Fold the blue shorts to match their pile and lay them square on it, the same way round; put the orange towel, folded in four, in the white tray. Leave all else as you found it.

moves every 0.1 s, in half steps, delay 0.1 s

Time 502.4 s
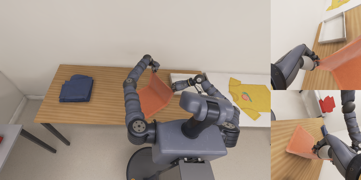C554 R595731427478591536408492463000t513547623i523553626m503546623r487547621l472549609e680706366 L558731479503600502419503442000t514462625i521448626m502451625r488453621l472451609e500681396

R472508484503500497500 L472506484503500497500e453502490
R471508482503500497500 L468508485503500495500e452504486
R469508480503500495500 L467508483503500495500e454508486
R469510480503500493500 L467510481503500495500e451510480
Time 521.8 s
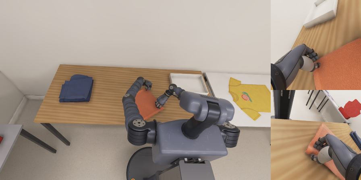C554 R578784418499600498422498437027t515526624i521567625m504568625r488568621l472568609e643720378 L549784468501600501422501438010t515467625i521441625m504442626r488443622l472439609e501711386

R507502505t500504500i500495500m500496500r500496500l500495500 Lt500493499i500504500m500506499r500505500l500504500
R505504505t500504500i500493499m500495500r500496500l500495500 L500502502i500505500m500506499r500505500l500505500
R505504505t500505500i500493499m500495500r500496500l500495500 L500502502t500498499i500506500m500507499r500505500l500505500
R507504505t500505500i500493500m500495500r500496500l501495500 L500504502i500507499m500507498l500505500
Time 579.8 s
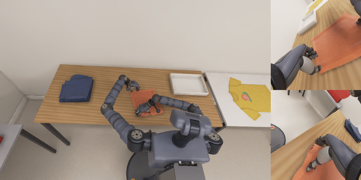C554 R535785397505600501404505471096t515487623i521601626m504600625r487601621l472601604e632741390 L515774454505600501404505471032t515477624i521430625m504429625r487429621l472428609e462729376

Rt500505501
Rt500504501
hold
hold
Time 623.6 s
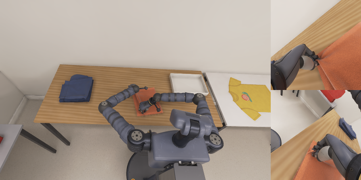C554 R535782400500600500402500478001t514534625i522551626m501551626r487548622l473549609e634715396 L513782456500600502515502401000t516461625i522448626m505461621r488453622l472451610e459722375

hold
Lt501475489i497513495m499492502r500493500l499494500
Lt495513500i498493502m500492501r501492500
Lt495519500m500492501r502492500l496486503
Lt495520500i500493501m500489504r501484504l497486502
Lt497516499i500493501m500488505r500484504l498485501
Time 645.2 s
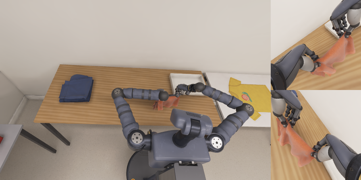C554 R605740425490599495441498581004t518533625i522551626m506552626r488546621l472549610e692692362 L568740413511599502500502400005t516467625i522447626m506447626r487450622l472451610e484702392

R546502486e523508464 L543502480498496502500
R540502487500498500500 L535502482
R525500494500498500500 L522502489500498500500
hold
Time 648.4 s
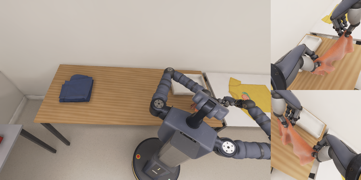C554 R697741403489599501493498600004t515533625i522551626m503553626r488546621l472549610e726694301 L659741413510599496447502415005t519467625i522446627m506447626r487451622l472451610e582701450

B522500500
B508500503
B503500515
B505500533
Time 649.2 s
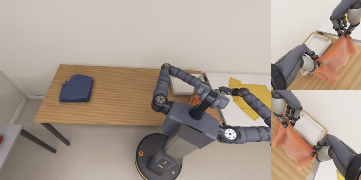C554 R693741429489599499480498598004t516533625i522551626m503552626r488546621l472549610e736694332 L654741434511599497459502409005t518467625i522446627m506447626r487451622l472451610e573701460

B509500543
L499498496 B505500526
R508500497
L502500496
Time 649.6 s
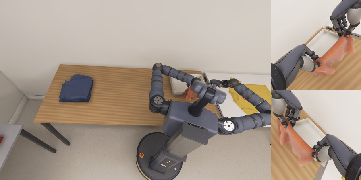C554 R681741445489599498467499594003t516533625i522551626m503552626r488546621l472549610e737694354 L642741444511599498471502404005t518467625i522446627m506447626r487451622l472451610e559701459

hold
hold
hold
R498500501500500500500 L498500501
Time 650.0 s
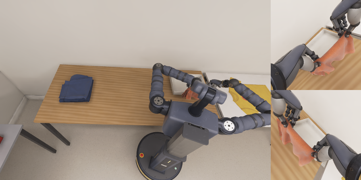C554 R682741444489599498467498594003t516533625i522551626m503552626r488546621l472549610e737694354 L643741444511599499471502404005t518467625i522446627m506447626r487451622l472451610e559701459

hold
hold
hold
hold
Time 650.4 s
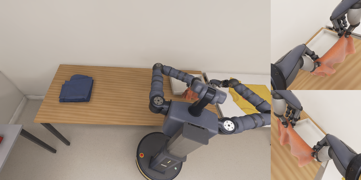C554 R681741444489599498467498594003t516533625i522551626m503552626r488545621l472549610e737694354 L643741444511599499471502404005t518467625i522447627m506447626r487451622l472451610e559701459

hold
R503500501 L500500500
hold
hold
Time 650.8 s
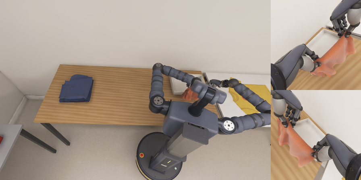C554 R681741444489599498467498594003t516533625i522551626m503552626r488545621l472549610e737694354 L643741444511599499471502404005t518467625i522447627m506447626r487451622l472451610e559701459

hold
hold
hold
hold
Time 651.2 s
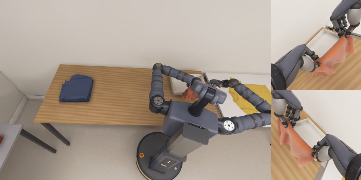C554 R681741444489599498467498594003t516533625i522551626m503552626r488545621l472549610e737694354 L643741444511599499471502404005t518467625i522447627m506447626r487451622l472451610e559701459

hold
hold
hold
hold
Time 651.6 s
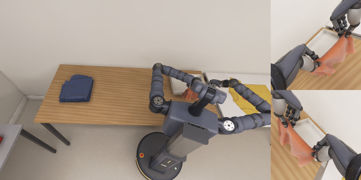C554 R681741444489599498467498594003t516533625i522551626m503552626r488545621l472549610e737694354 L643741444511599499471502404005t518467625i522447627m506447626r487451622l472451610e559701459

hold
hold
hold
hold
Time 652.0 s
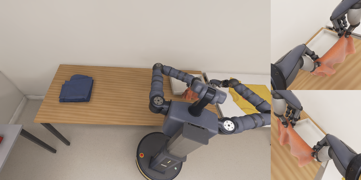C554 R681741444489599498467498594003t516533625i522551626m503552626r488545621l472549610e737694354 L643741444511599499471502404005t518467625i522447627m506447626r487451622l472451610e559701459

hold
hold
hold
R503512501 L500514500
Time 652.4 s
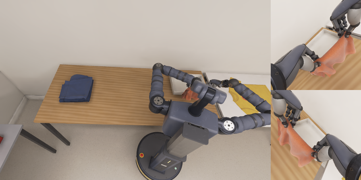C554 R681741444489599498467498594003t516533625i522551626m503552626r488545621l472549610e737694354 L643741444511599499471502404005t518467625i522447627m506447626r487451622l472451610e559701459

R504526502 L503526501
R506532506 L505532504
R507530508 L504530507
R505526509499502498500 L501528509
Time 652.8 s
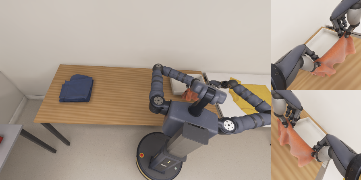C554 R682744444489599498467498594003t516533625i522551626m503552626r488545621l472549610e737696354 L643744444511599499471502404005t518467625i522447627m506447626r487451622l472451610e559704459

R503524512 L500524512
R501522521 L499522517498502501500
R501520528497500499500 L498522524
R500518535 L499518536497500499500
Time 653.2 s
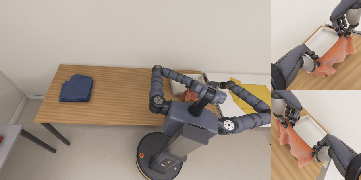C554 R682751448489599498468499595003t516533625i522551626m503552626r488545621l472549610e737697357 L644750447511599498471501404005t518467625i522447627m506447626r487451622l472451610e558707459

R500516542497500499500 L496518544496500500500
R501518544497500499500e487496543 L496518544496500500500
R501518544497500499500 L498520543496500500500
R501520544497500499500 L498520543496500500500e484504500
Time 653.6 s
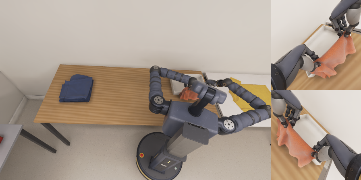C554 R682755456489599495468501595003t516533625i522551626m503552626r488545621l472549610e734697366 L643754455511599495470499405005t518467625i522447627m506447626r487451622l472451610e554710460

R502522541495500499500 L497522542496500500500
R501522539495500499500 L498522539496498500500
R501520539 L498524539496498500500
R501520537497500499500 L499522536497500499500
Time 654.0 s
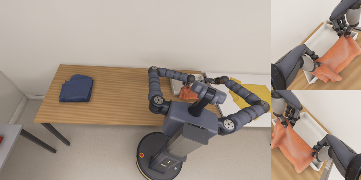C554 R682759463490599492468504595003t516533625i522551626m503552626r488545620l472549610e731699375 L643758463510599492470496405005t518467625i522447627m506447626r487451622l472451610e551711460

R502520534496500500500 L497520534497500499500
R501518532496500500500 L497518534496500500500
R501516532496500498500 L498518532
R502514529 L499516529497500499500
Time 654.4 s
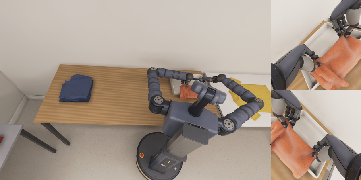C554 R682763472489599489468507594003t516533625i522551626m503552626r488545620l472549610e727701382 L643763471511599489471493405005t518467625i522447627m506447626r487451622l472451610e550714460

R501514528497500499500e482500528 L498514527497500499500
R501512525e484504524 L498512527
R501508525t504542479e486508520 L498512524497500499500
R501508513e490504515 L498508515
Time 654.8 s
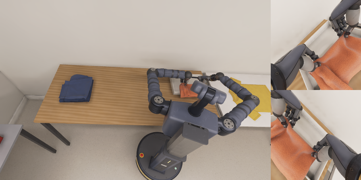C554 R682766478489599487468509594003t516533625i522551626m503552626r488545620l472549610e723703388 L643766477511599487471491405005t518467625i522447627m506447626r487451622l472451610e549716459

Re498502504
hold
hold
hold
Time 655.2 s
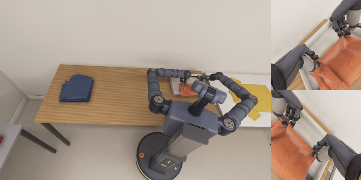C554 R682767480490599487468509594003t516533625i522551626m503552626r488545620l472549610e722703390 L643767479511598486470490405005t518467625i522447627m506447626r487451622l472451610e549716459

hold
hold
hold
R501502509497500499500 L500504507
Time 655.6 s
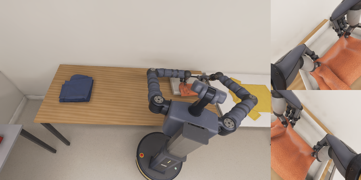C554 R682767479490599487468509594003t516533625i522551626m503552626r488545620l472549610e723704390 L643767479511598486471490405005t518467625i522447627m506447626r487451622l472451610e549716459

R501504518 L498506515498500501500
R502506522 L497508523
R500508523 L498510524498500501500
R501508525497500499500 L498510524498500501500
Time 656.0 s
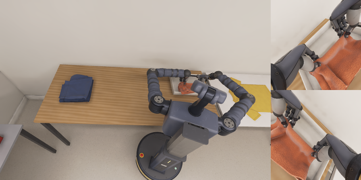C554 R682768483490598485468511594003t516533625i522551626m503552626r488545620l472549610e720705393 L643768483511598485471489405005t518467625i522447627m506447626r487451622l472451610e549716459

R502510527 L498510527
R502512529497500499500 L499512529497500499500
R502514529 L497514530
R502514529 L498516532498500501500
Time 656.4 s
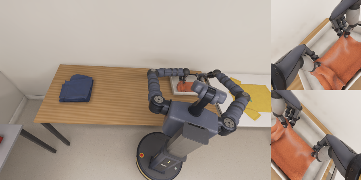C554 R682771489489598483468512594003t516533625i522551626m503552626r488545620l472549610e716707398 L643770488511598484470488405005t518467625i522447626m506447626r487451622l472451610e550718459

R502514529497500499500 L500516531498500501500
R502516529 L499516529e507500500
R501518528 L498518527
R501516525 L498518527498500501500
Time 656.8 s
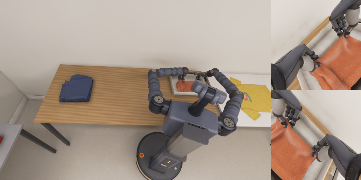C554 R682774495489598482467514594003t516533625i522551626m503552626r488545620l472549610e709711404 L643773494511598483471487405005t518467625i522447626m506447626r487451622l472451610e551719459

R501516525 L497518525
R502516522499500498500 L497516523
R501514521 L498516520
R501514518 L497516518499500498500
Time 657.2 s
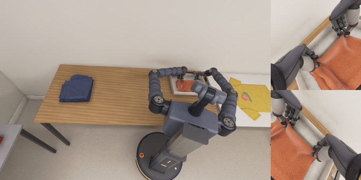C554 R682778500490598481467514593003t516533625i522551626m503552626r488545620l472549610e702715409 L643777500511598482470486406005t518467625i522447626m506447626r487451622l472451610e553720459

R501514513 L498516515
R502508508 L499510510
hold
hold
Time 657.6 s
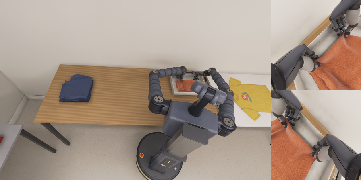C554 R682780503490598481468514593003t516533625i522551626m503552626r488545620l472549610e696717412 L643780502512598481470485406005t518467625i522447626m506447626r487451622l472451610e554722458

hold
Rt504538482i497479490m501491495r500500499l500502500 Lt502462482i497523489m499509495r500499500l500498500
R501500502t501519492i499495497m501503498r499512501l498511501 L498502504t500481492i498507496m498498498r500492500l498489501
Rt499496499i499515500m501515500r499522502l499523501 Lt498504498i499487499m498488499r499481500l499478501
Rt499486499i499520499m501519500r499523501l500524500 L498500501t498513499i500482499m499485499r500479501l501477500
